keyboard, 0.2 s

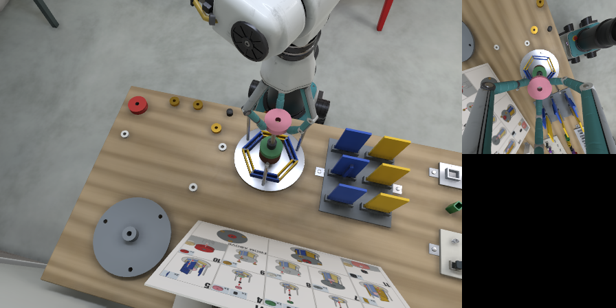R 77 537 313, 1 100 -1, 94 0 34, 46, tips 0 -29 199, 26 15 200, -25 14 200. Camera 738, -3 91 41, 100 3 0

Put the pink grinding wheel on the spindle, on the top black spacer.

> f2 x15
